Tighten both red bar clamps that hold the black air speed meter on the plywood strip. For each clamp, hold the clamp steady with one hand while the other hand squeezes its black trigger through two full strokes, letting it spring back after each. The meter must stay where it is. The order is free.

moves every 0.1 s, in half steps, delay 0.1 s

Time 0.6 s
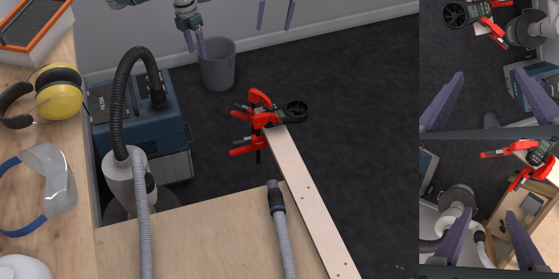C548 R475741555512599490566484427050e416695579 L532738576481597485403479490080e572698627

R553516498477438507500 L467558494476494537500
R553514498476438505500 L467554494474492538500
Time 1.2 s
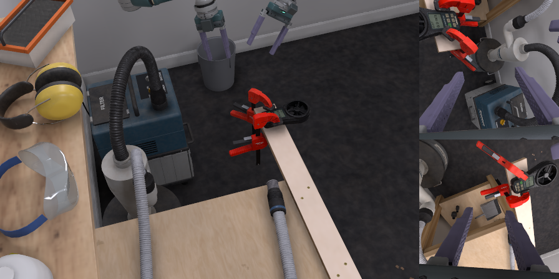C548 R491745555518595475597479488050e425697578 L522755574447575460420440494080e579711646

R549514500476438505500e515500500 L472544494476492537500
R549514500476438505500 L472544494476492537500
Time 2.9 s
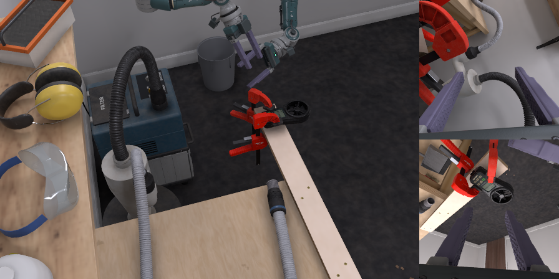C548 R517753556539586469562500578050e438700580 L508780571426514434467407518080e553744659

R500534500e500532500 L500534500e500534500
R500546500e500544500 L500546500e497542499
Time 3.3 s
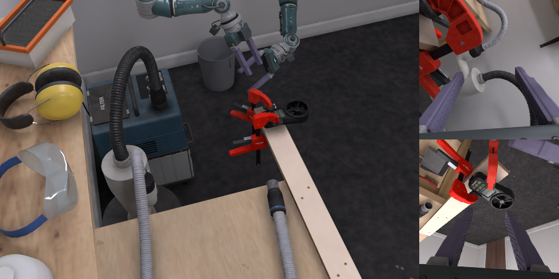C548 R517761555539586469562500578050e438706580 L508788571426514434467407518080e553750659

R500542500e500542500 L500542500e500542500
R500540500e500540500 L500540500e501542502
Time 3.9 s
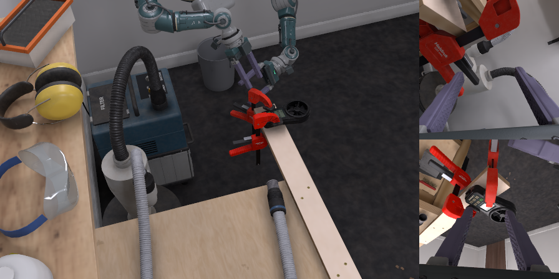C548 R517775555539586469562500578050e438720580 L508802571426514434467407518080e552764658

R500542500e500542500 L500542500e500542500
R500540500e500542500 L500542500e500542500
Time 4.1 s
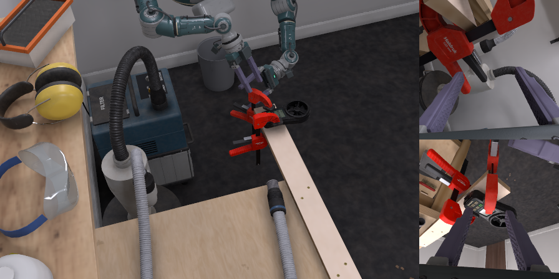C548 R517779556539586469562500578050e438724580 L508807571426514434467407518080e552768658

R500540500e500540500 L500540500e503542501
R500536500e499538498 L500536500e505542502
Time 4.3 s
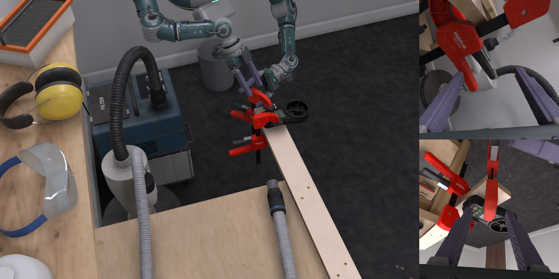C548 R517783556539586469562500578050e438728580 L508811571426514434467407518080e552773658

R500526500e499532498 L502528499e509536505
R500514500 L500516500e506522504
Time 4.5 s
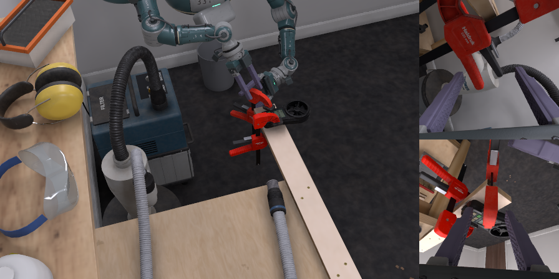C548 R517787556539586469562500578050e438732580 L508815571426514434467407518080e553777658

L500504500
hold
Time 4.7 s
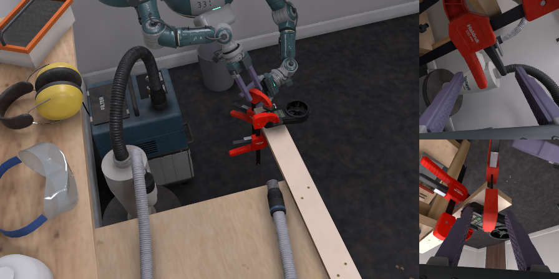C548 R517788556539586469562500578050e438735580 L508816571426514434467407517080e553780659

hold
hold
hold
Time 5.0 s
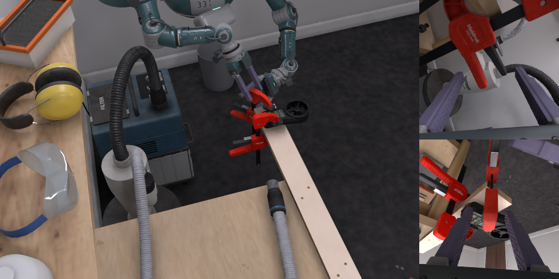C548 R517788556539586469562500578050e438735580 L509816571426514434467407517080e553780659

R501504502500500500464 L487504490
R501506504497500499500 L476508477
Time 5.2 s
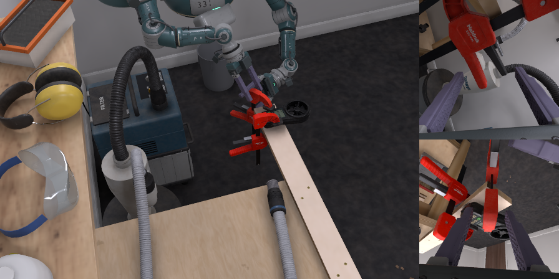C548 R517788556539586469562500578050e438735580 L508816571426514434467407517080e553780659

L469510469
R500502500 L469508471500500500493
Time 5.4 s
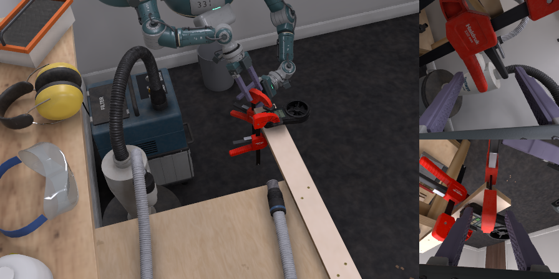C548 R518789556540586468562501578050e438735580 L505817568426514434467407518080e552781657

L474506478
L481504486500500500471
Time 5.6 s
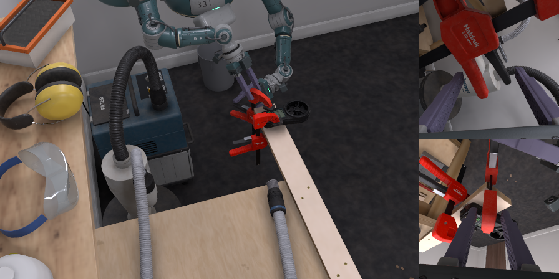C548 R518789556540586468562501578032e438735580 L502817565426513435467407518080e549782654

L491504493499500498500
L499504496498500494463
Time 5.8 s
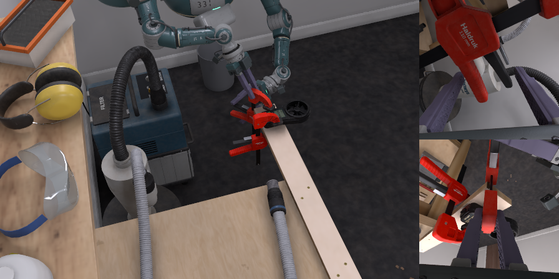C548 R518789556540586467562501578019e438735580 L500818564426513435467407518076e548782652

L502506499494500490500
R500500500502500499493 L502508499490500485490
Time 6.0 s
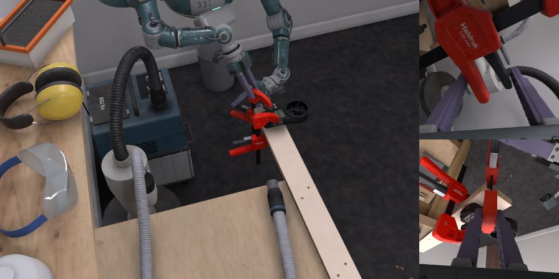C548 R518789556540586467562501578019e438735580 L500819564426515434465408518061e548782651

L500504500487502479490
L500502500484502476490
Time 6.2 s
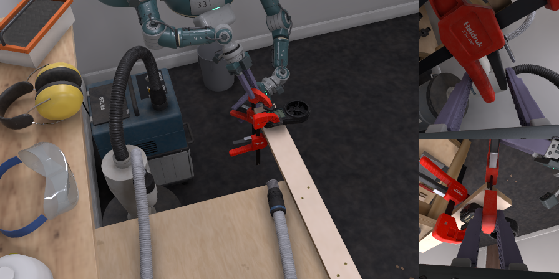C548 R518789556539586468562501578019e438735580 L501820564427517434461411521050e547782651

L502504499483500472490
L503506497482500471490
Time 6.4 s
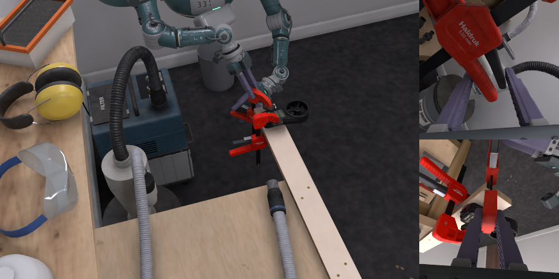C548 R518789556540586468562501578019e438735580 L501821564428519433454415525048e547782652

L503506497482500471490
L505504496483500474490
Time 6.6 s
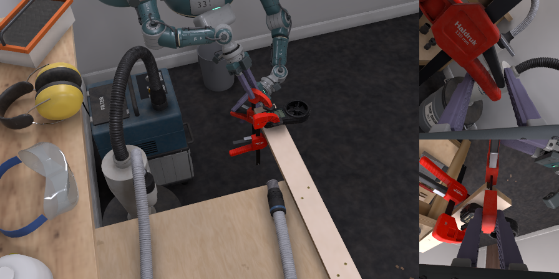C548 R518789556540586468562501578019e438735580 L501822564430521432448419529046e547782653

L505504496489500478490
hold
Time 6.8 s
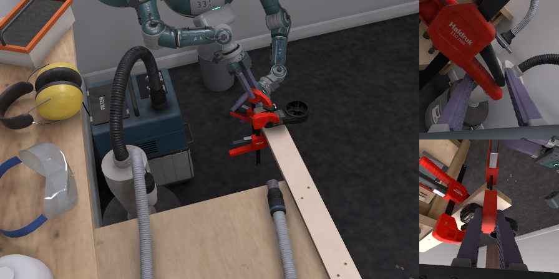C548 R518789556540586467562501578019e438735580 L500822564431521431445423532047e547783654

L507502495
hold
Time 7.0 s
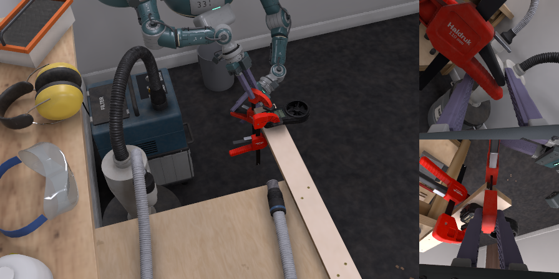C548 R518789556540586467562501578019e438736580 L500822564431522431444424533047e547783654

hold
hold
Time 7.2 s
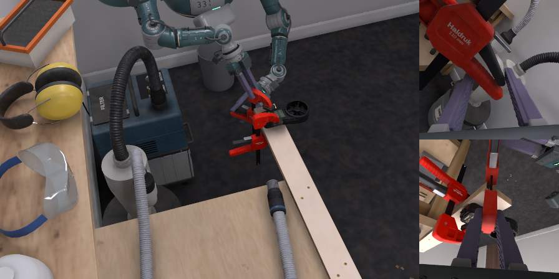C548 R517789556540586467562501578019e438736580 L500822564431522431444424533047e547783654

hold
L505494496503500501513
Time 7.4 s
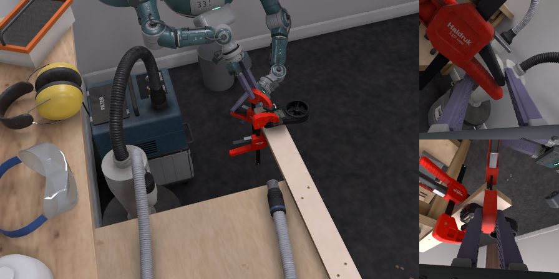C548 R517789556540586467562501578019e438736580 L500822564431522431443424533047e547783654

R502500499501500502500 L504488499509500512522
L502482499513500521500
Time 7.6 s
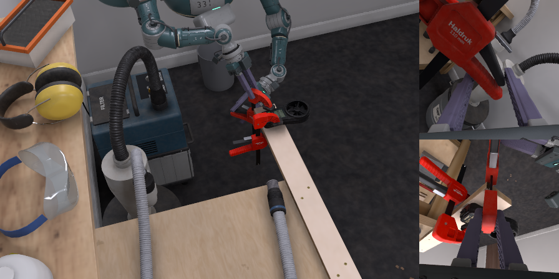C548 R518789556540586467562501578019e438736580 L500822564430522432446422531046e547783654

L503478497515500526527
L505478496516500530500
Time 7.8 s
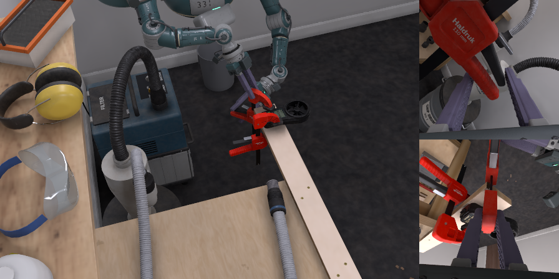C548 R518789556540586468562501578019e438735580 L500821565428519433454415527055e547782653

L505486496517498526516
L504492499513498516500
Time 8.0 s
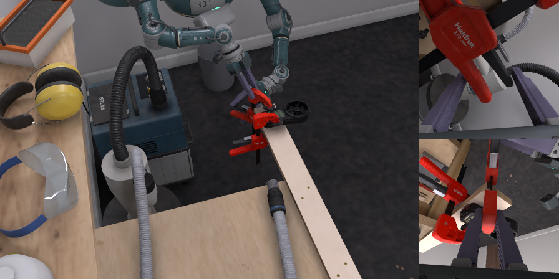C548 R518789556540586468562501578019e438735580 L500818564426515435463410522075e547782652

L502498499505498507475
L502502499500500500500
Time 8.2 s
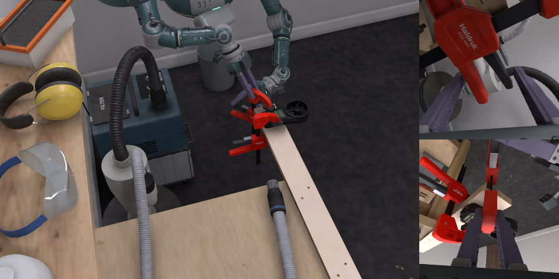C548 R518789556540586468562501578019e438735580 L500818564426514435467407518077e548782651

L500504500499500496466
L500506500494500490500
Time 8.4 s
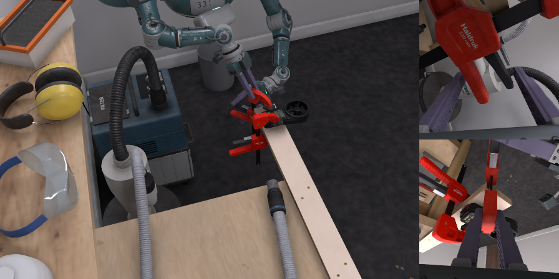C548 R518789556540586468562501578019e438735580 L500818564426514435467408518077e547782651

L501510502492500484461
L503514501487500479500
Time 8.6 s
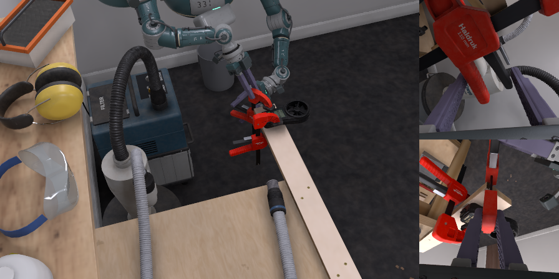C548 R518789556540586468562501578019e438735580 L500818564426515434463409521065e547782652

L504514500486502475490
L504512500485502474490
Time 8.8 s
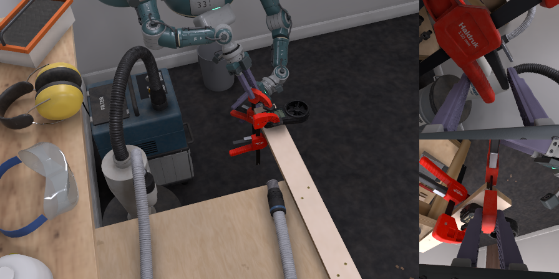C548 R518789556540586467563501578019e438736580 L501820564428517433457413524053e547782652

L506512498482502471490
L506512500485500472490
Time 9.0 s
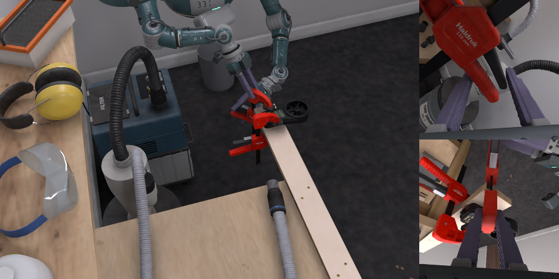C548 R518789556540586467563501578019e438736580 L501821563429520433451417528052e547782652

L507514497488500475490
L506514500493500481490
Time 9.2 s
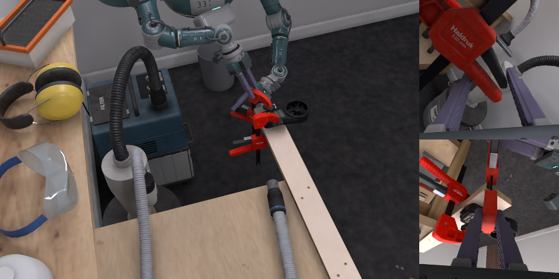C548 R518789556540586467563501578019e438736580 L501822563430521431445423532051e547782653

R502498499 L506508500496500489490
L506508500496500491490
